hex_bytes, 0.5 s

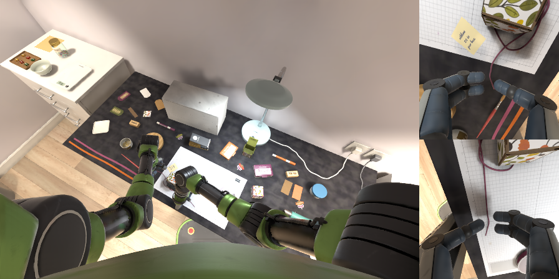R -120 983 185, 4 100 8, 51 -9 86, 14, tips 0 -16 130, 12 15 131, -12 15 131. L -284 982 334, 3 100 8, -34 9 -94, 14, tips 0 16 129, 12 -15 130, -12 -15 130. Base. Head 0 62. Camera 1015, 0 88 47, 100 0 0

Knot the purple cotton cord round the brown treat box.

7FD7C79798197F17FEE7980081580A8007E17FF8007E17FF80782997F7FF80A855E678007EE7FD80081D7FD800816800800800800800800
